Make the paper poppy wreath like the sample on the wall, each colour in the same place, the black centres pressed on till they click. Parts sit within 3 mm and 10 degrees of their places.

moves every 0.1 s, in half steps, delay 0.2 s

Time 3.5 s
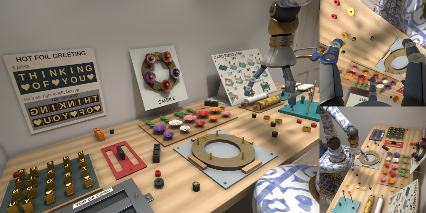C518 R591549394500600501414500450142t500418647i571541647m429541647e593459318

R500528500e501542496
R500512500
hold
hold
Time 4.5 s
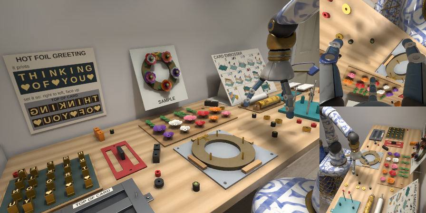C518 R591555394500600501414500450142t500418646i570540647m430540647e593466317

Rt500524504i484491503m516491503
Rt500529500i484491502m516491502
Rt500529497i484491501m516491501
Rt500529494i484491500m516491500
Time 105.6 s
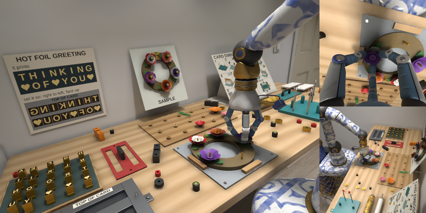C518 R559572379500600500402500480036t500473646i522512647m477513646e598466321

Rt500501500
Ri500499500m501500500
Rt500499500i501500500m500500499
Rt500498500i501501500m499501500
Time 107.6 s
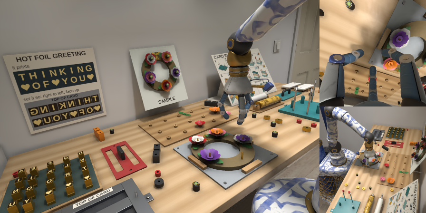C518 R563566405500600499411499454050t500467647i528516647m471517646e582468335

R518510608502470500500e447538585
R515512603502470500500
R515510593502474500500
R512508570502480500500
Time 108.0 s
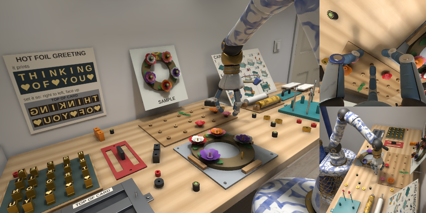C518 R566568429500600499424499435050t500467647i528516647m471517646e571476353

R506504546502486500500
R505502524
R501500506502498500500
R500500500
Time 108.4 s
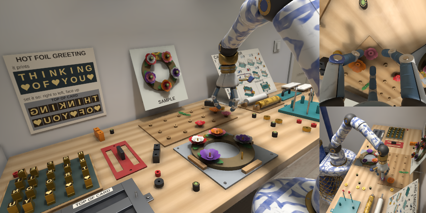C518 R568569440500600499431500427050t500467647i528516647m471517646e570482363

hold
R500502500
R498508502
R497518503
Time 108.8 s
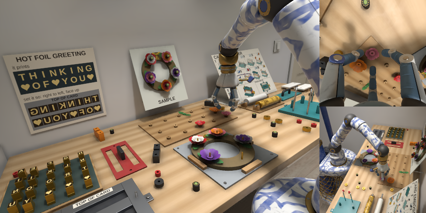C518 R568569440500600500431500427050t500467647i528516647m471517646e570481363

R497520503
R498520502502500500500
R498518502
R500516502
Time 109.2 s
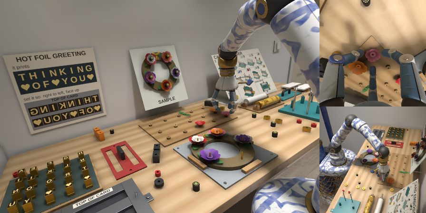C518 R567573440500600500431500427050t500467647i528516647m471517646e569483364

R500512500
R500508498
hold
hold
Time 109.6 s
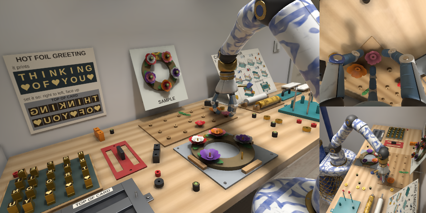C518 R567576440500600501431500427050t500467647i528516647m471517646e569483365

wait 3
Rt500505500i495497500m504497500
Rm508495500
Rt500505500i495497500m504498500
Rt500505500i495498500m504498500
Rt500502499i497499499
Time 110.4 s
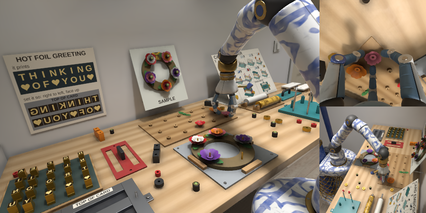C518 R567576440500600501431500427039t500472647i524514647m476514646e569483365

Ri497498498m503498499
R500490500t500501499
R500474500i498499499
R491462486500498500500i499499500
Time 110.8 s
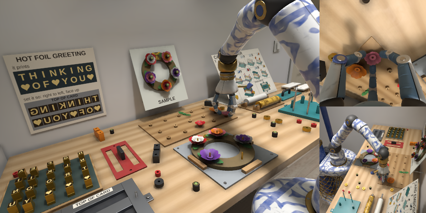C518 R567576440500600501431500427037t500473646i522513646m477513646e569483364

R476462458500492500500
R461470432500486500500
R454482419500482500500
R449490411498482500500
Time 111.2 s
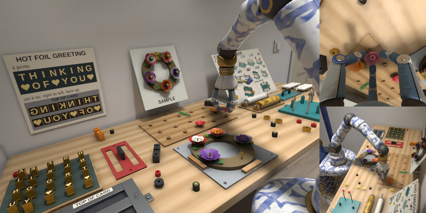C518 R564569434500600501434501425037t500473646i523513646m477513646e571477356

R450494410498482500500
R450494410498482500500
R447494411498480500500
R449494411498482500500
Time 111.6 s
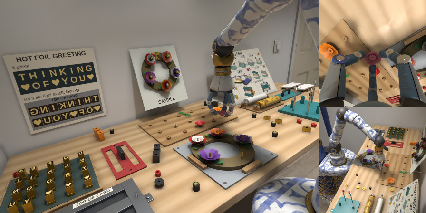C518 R553567415500600501445501417037t500473646i523513646m477513646e575471341

R449494411498482502500
R449494411498482502500
R449494411498482500500m501500500
R448494409498482500500
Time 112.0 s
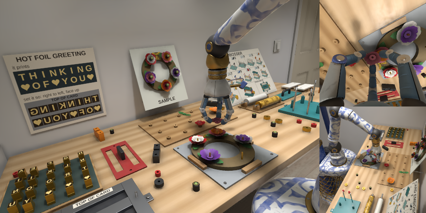C518 R543566396500600501457501410037t500473646i523513646m477513646e582468332

R449494411498480500500
R452494416498482502500m502499499
R457496425500484502500
R464496439500488502500
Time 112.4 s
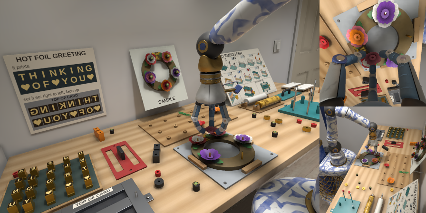C518 R532565376500600501470501404037t500473646i523513646m477513646e586467326

R475498456498492500500i498499499m501499500
R485498474498494500500
hold
hold
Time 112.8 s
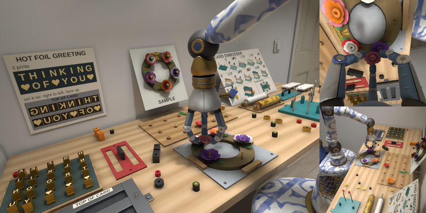C518 R525564364500600501478501402036t500473646i523513646m477513646e587466324

Rm502499499
hold
hold
hold
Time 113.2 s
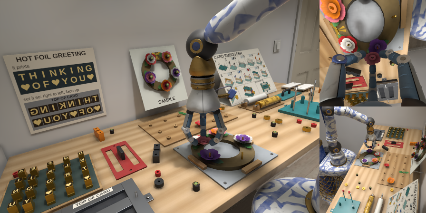C518 R525564363500600501479500402036t500473646i523513646m477513646e587466324

hold
R509508494
R521518490500498500500
R525520489500496500500
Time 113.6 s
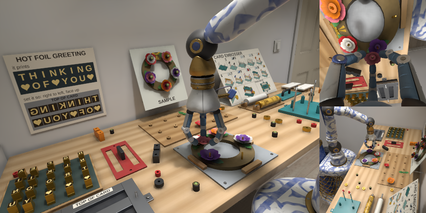C518 R525565363500600501479500402036t500473646i523513646m478513646e587466324

R519518490
R510514492
R501512496
R494510499
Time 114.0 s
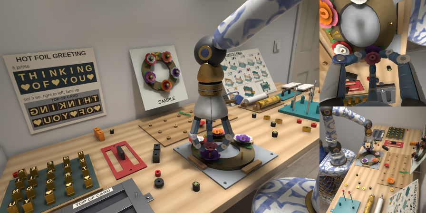C518 R529569361500600501481500402036t500473646i523513646m478513646e589466323

R494510499
R498510500
R500510500
hold
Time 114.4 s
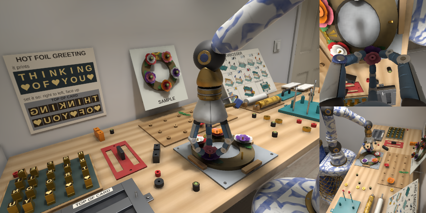C518 R528571361500600501481500402036t500473646i523513646m478513646e588466324

hold
hold
Rt500501500i499499500m501500500
Rt500501500i500500501m501500500
Rt500499500i501501500m499501500
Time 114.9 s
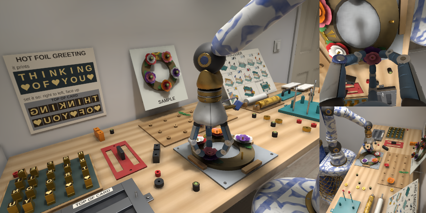C518 R528572361500600501481500402036t500473646i523513646m478513646e587466324

Rt500498500i501501500m498501500
Rt500497500i502501499m497501500
Ri502501500
Rt500498500i502501500m498501500
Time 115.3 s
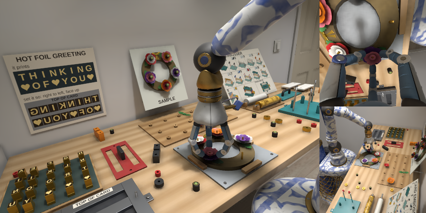C518 R528572361500600501481500402039t500472646i524514647m476514646e587466324

Ri502501500m498501500
R500492500
R500478500i501501500
R492472488500496500500
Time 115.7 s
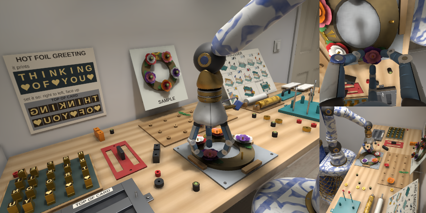C518 R528571361500600501481500402044t500470646i526515646m474515646e588466324

R477476464500492500500
R463492443500488500500
R457510432498484500500
R459522434498484500500
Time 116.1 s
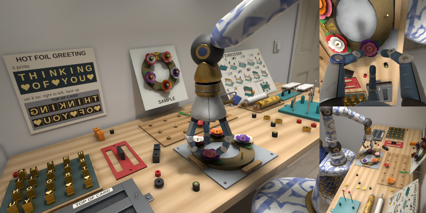C518 R524567354500600501486501401045t500469646i527515646m473515646e589466322

R464522441498486500500
R471518453500488502500
R479512465500492502500
R488506481498496502500
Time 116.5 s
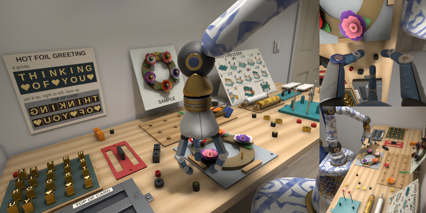C518 R516571341500600500497500400045t500469646i527515646m473515646e584467322

R493502492
hold
R500500500500500500500
R502500500
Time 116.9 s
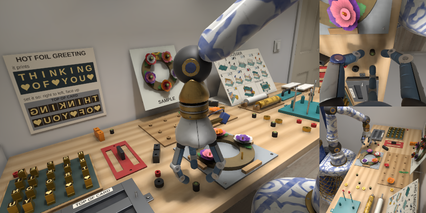C518 R514572338500600500499500400045t500469646i527515646m473515646e582467322

R500508500t500504500i496498500m504498500
R498524502
R498532502t500504500i496498500
R498530502i497498499m502499499
R500522500502500500500t500508497i489494496m511494496
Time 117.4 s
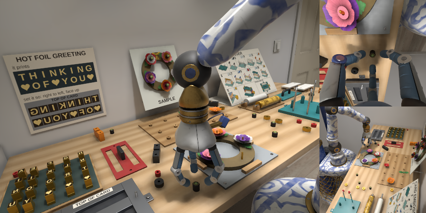C518 R514576338500600500499500400037t500473646i523514646m477513646e579467323

Rt500501500i498499500m501499500
Rt500506498i493496497m507496497
Rt500497501i505502502m496502502
Rt500497501
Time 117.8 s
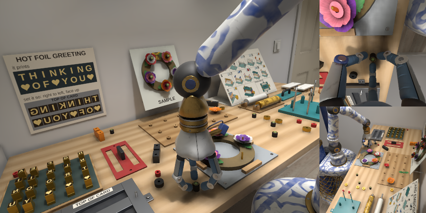C518 R514579338500600500499500400026t500478645i517510645m482510645e577468324

R500500500
R498502500
hold
hold
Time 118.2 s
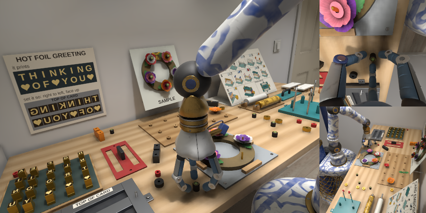C518 R514580338500600500499500400033t500475646i522512646m479512646e577468324

hold
Rt500502500i498499500m501499500
Rt500504500i496498500m503498500
hold
Rt500504500i496498500m504498500
Rt500504500i496498500m504498500
Rt500504500i496498500
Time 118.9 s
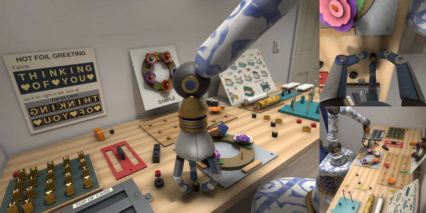C518 R514579338500600500499500400027t500479646i518510646m481510646e577468324

Rt500504500i496498500m504498500
Rt500504500i496498500m504498500
Rt500504500i496498500
Rt500499500i500500501m504498500
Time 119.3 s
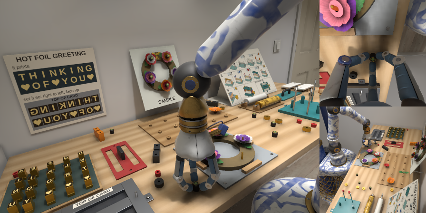C518 R514579338500600500499500400017t500483646i514508646m485508646e577468324

Rt500504498i493496497m507496497
Rt500511495i486491491m514492492
R500498502t500514493i482490488m516491489
R501484504t500510495i486493492m512493493
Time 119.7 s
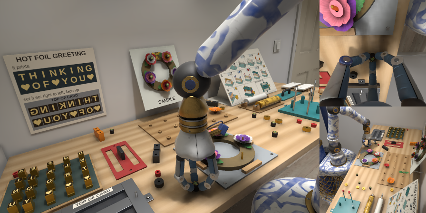C518 R514579338500600500499500400013t500485646i512507647m488507646e577468324

R502468511t500510495i487493492m512493493
R507458536
R512458566t500511495i487492492m513493492
R517468585i486492492m513492492
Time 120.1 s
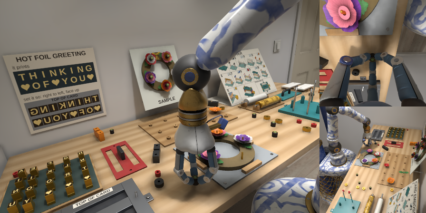C518 R514574342500600501499501400012t500485646i512507646m488507646e581467323

R516478596t500512493i484491490m515491490
R518482598500500498500t500514493i482490489m517490489
R518482598t500514492i482489488
R518484590
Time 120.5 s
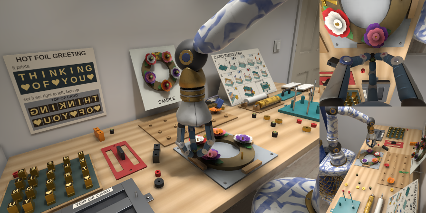C518 R518568362500600500499500400012t500486646i512507646m488507646e580467326

R514488579e478506516
R510490559
R506492538
R504496519
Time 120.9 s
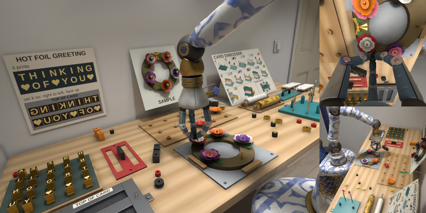C518 R521565379500600500499500400012t500486645i512507646m488507646e576468330

hold
hold
hold
hold
hold
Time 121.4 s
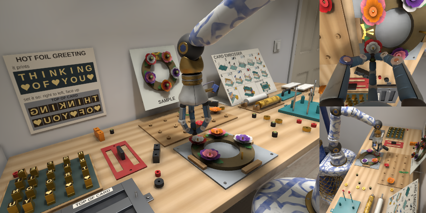C518 R521565381500600501499501400012t500486645i512507646m488507646e576469331

hold
R507506504t500517491i477487484m522487485
R517512508t500518490i476486483m523486484
R519514508m523486483
R515512505
R508512502
